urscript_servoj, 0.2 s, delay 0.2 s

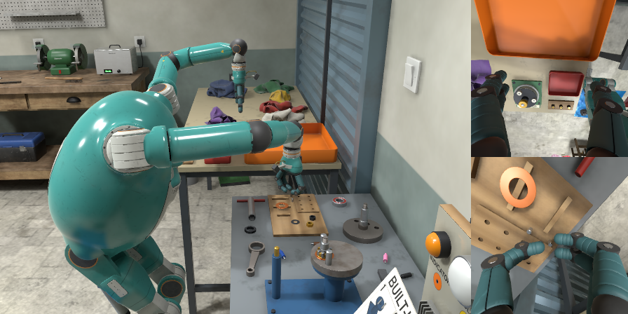R joints 118 14 -94 58 -78 73 119, 531 113 28, 0 1 -100, -61 79 1, 13, tips 0 -16 130, 12 14 131, -12 14 130. L joints 125 122 -87 109 -72 100 -75, 362 499 252, 1 0 -100, 0 -100 0, 126, tips 0 75 145, 12 -74 147, -12 -74 147. Torso joints 397. Base. Camera 344 -1220 726, 0 92 -38, 100 -1 -2
servoj([2.0578, 0.2394, -1.6430, 1.0078, -1.3583, 1.2821, 2.0835]) # right
rq_move(229) # right
set_thumb([0.000, -0.016, 0.130]) # right
set_index([0.012, 0.014, 0.131]) # right
set_middle([-0.012, 0.014, 0.130]) # right
servoj([2.1806, 2.1226, -1.5175, 1.8962, -1.2640, 1.7420, -1.3101]) # left
rq_move(0) # left
set_thumb([0.000, 0.075, 0.145]) # left
set_index([0.012, -0.074, 0.147]) # left
set_middle([-0.012, -0.074, 0.147]) # left
set_torso([0.397])
set_base([0.000, 0.000, 0.0000])

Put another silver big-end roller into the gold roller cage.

servoj([2.0361, 0.2247, -1.6538, 0.9912, -1.3706, 1.2631, 2.0789]) # right
rq_move(228) # right
set_index([0.012, 0.015, 0.131]) # right
set_middle([-0.012, 0.015, 0.131]) # right
